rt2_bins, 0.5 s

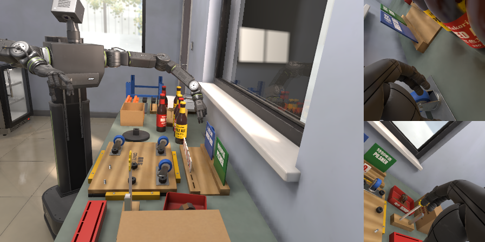R 561 -218 315, 38 8 -92, 79 48 38, 64, tips 12 1 105, 20 78 105, 6 78 105, -8 34 55, -18 33 50. L 518 535 86, 12 17 -98, -82 57 -1, 44, tips 12 -11 104, 20 -68 105, 5 -68 106, -8 -34 56, -18 -33 51. Base. Camera 1452 -452 519, -70 64 -31, 65 75 6

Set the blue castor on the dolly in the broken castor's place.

0 128 128 128 128 128 128 53 128 128 128 128 128 128 128 128 128 128 128 128 128 128 128 169 132 135 173 99 121 115 128 128 128 128 128 128 128 128 128 128 128 128 128 128 128 128 128 128
